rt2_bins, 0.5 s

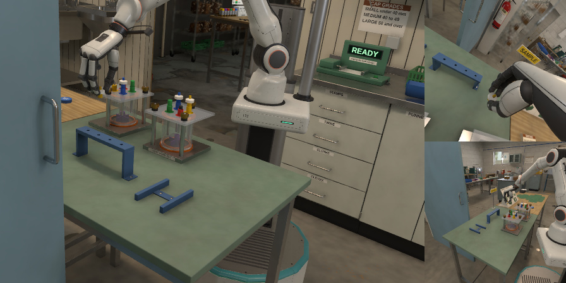R 445 -532 202, 1 -1 -100, 87 -50 1, 20, tips 21 45 177, 34 86 179, 8 86 177, -15 61 79, -31 59 72. Base. Camera 1745 91 611, -92 -16 -37, -21 97 11

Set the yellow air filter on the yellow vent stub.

0 40 113 151 128 128 128 244 128 128 128 128 128 128 128 128 128 128 128 128 128 128 128 128 128 128
